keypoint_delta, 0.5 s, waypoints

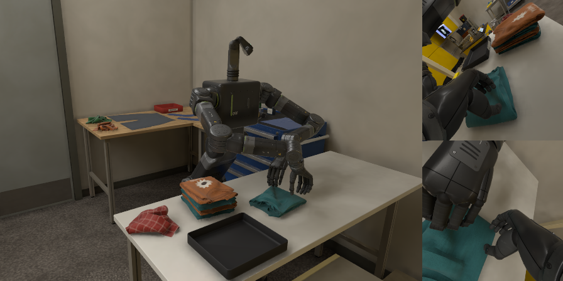R 386 615 1278, -11 99 -9, 74 14 66, 39, tips 15 20 124, 21 74 126, 4 74 125, -13 75 122, -28 77 110. L 305 616 1374, -8 99 -12, 57 14 81, 39, tips 15 -20 124, 21 -74 126, 4 -74 125, -12 -75 122, -28 -76 109. Base. Camera 1482, 0 29 96, 100 -2 0

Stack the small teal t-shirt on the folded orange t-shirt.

R527520524504500502497499496t500500500i500500500m500499500r500500500l500500500 L525520521497499496503501503t500500500i500500500m500500500r500500500l500500500 B500500500
